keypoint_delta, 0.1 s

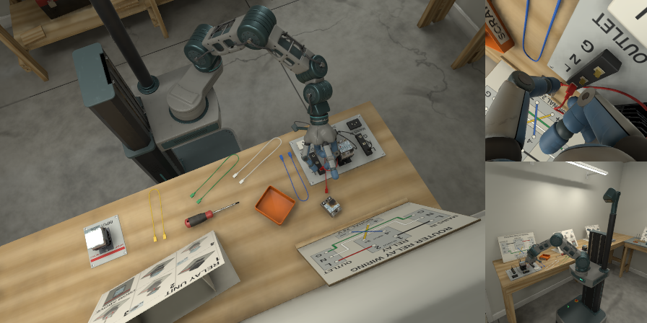R 200 1086 419, 9 71 -70, 98 6 19, 21, tips 0 -24 157, -24 0 99, 0 16 158, -126 0 136. Base. Camera 1996, -7 92 38, 100 7 0

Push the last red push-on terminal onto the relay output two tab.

R496487505t500500500i500500500m500500500r500500500 B500500500
